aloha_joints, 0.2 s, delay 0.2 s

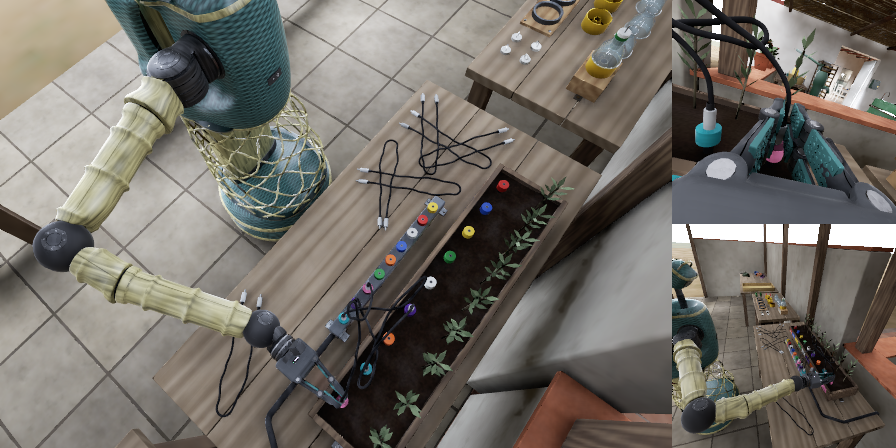R joints 96 79 68 98 -32 28 124, 881 -618 136, 100 -7 -1, -7 -100 0, 11. Torso joints 522. Camera 931 -605 1100, -28 30 -91, 81 59 -5
[1.676, 1.372, 1.189, 1.717, -0.553, 0.482, 2.162, 0.10, 0.522]

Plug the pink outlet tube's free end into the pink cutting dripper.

[1.672, 1.371, 1.183, 1.716, -0.551, 0.477, 2.165, 0.00, 0.520]
